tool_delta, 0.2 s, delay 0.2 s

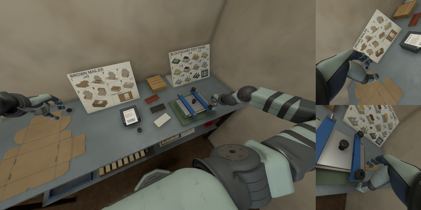R 365 564 432, -1 100 0, 19 0 98, 64, tips 12 1 104, 20 78 105, 5 78 105, -8 34 55. L -391 346 228, 0 100 0, 23 1 -97, 36, tips 12 -15 104, 20 -63 105, 6 -63 105, -8 -34 55. Base. Head -23 53. Camera 695, 0 80 61, 100 0 0

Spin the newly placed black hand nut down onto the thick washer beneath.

R498498519500500500500t500500500i500500500m500501500r500500500 L500500500500500500499t500500500m500500500r500500500 B500500500
